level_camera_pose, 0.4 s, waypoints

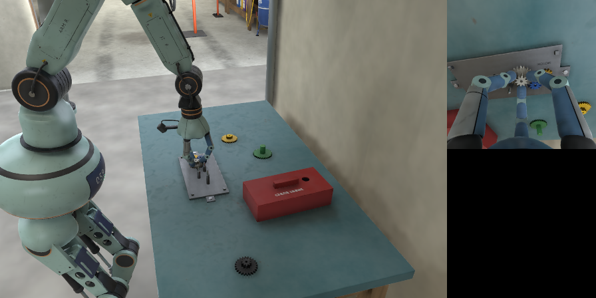R -96 609 940, 1 100 -1, 42 0 91, 21, tips 0 -19 146, 16 8 146, -16 10 146. Base. Camera 648, -1 52 85, 100 2 0
R476652485501600499542500591021t500500500i500500500m500500500 B500500500

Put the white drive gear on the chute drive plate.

R476648484501600499542500591023t500499500i501501500m499500500
